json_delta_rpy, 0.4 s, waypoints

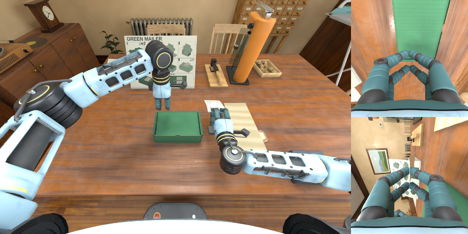R 485 -177 143, 99 -3 -16, -16 0 -99, 0, tips 19 -5 131, 19 5 130, -19 5 130, -19 -6 130. L 507 49 151, -1 1 -100, -100 1 1, 0, tips 19 5 130, 19 -8 130, -19 -6 130, -19 7 130. Base. Head 0 52. Camera 130 -2 559, 62 0 -79, 0 -100 0

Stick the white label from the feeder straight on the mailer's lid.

{"right": {"position": {"x": -40.4, "y": 130.1, "z": -11.1}, "rotation": {"roll": 0.1, "pitch": 3.3, "yaw": 1.0}, "thumb": {"thumb_x": 0.0, "thumb_y": 15.2, "thumb_z": -8.2}, "index": {"index_x": 0.0, "index_y": -19.4, "index_z": -11.3}, "middle": {"middle_x": 0.0, "middle_y": -19.9, "middle_z": -12.2}, "ring": {"ring_x": 0.0, "ring_y": 20.1, "ring_z": -12.3}}, "left": {"position": {"x": 4.3, "y": -5.5, "z": 0.3}, "rotation": {"roll": -0.2, "pitch": -0.5, "yaw": 0.0}, "thumb": {"thumb_x": 0.0, "thumb_y": -2.4, "thumb_z": -1.2}, "index": {"index_x": 0.0, "index_y": 3.2, "index_z": -1.7}, "middle": {"middle_x": 0.0, "middle_y": 3.6, "middle_z": -1.4}, "ring": {"ring_x": 0.0, "ring_y": -3.2, "ring_z": -1.2}}}
